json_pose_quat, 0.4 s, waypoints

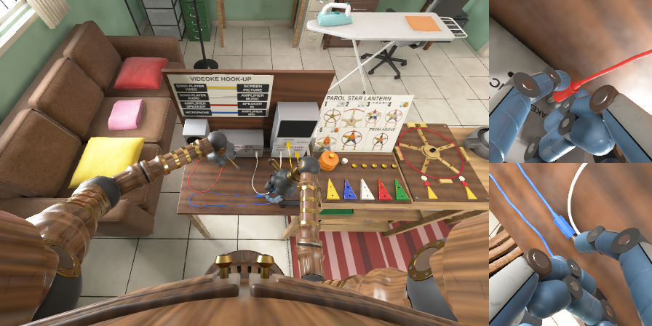R 482 -115 57, 0 45 -89, 0 -89 -45, 0, tips 0 22 146, 20 0 179, 0 -24 103, -20 0 179. L 666 109 69, 31 1 -95, -95 1 -31, 0, tips 0 -22 144, 15 1 181, 0 24 103, -14 1 182. Base. Head 0 60. Camera 102 1 1009, 49 0 -87, 0 -100 0
{"right": {"position": [0.482, -0.115, 0.057], "rotation": [0.231, -0.973, 0.000, 0.001], "gripper": 0.000, "thumb": [0.000, 0.022, 0.146], "index": [0.020, 0.000, 0.179], "middle": [0.000, -0.024, 0.103], "ring": [-0.020, 0.000, 0.179]}, "left": {"position": [0.666, 0.109, 0.069], "rotation": [0.114, -0.694, 0.702, -0.107], "gripper": 0.000, "thumb": [0.000, -0.022, 0.144], "index": [0.015, 0.001, 0.181], "middle": [0.000, 0.024, 0.103], "ring": [-0.014, 0.001, 0.182]}, "base": [0.000, 0.000, 0.000], "head": [0.000, 1.050]}

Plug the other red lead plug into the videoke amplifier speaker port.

{"right": {"rotation": [0.232, -0.973, -0.001, 0.001], "thumb": [0.000, 0.028, 0.137], "middle": [0.000, -0.025, 0.111]}, "left": {"position": [0.667, 0.110, 0.069], "rotation": [0.113, -0.691, 0.705, -0.112], "thumb": [0.000, -0.028, 0.136], "index": [0.023, -0.002, 0.182], "middle": [0.000, 0.026, 0.111], "ring": [-0.023, -0.002, 0.183]}, "head": [0.003, 1.050]}
